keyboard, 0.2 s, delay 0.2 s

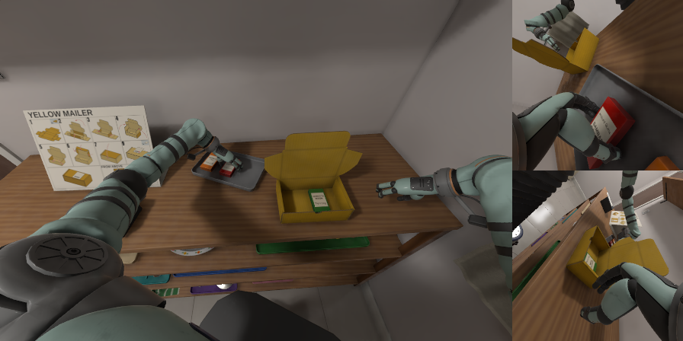R 368 442 303, 8 94 34, -95 -2 30, 35, tips 13 16 104, 17 63 106, 3 63 105. L -123 544 534, 9 97 22, -93 0 37, 65, tips 13 0 105, 18 -78 105, 3 -78 105. Base. Head 24 43. Camera 1421, -2 73 68, 100 3 0

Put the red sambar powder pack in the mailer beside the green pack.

L> x6 thumb 0 -4 0 index 0 5 0 middle 0 5 0
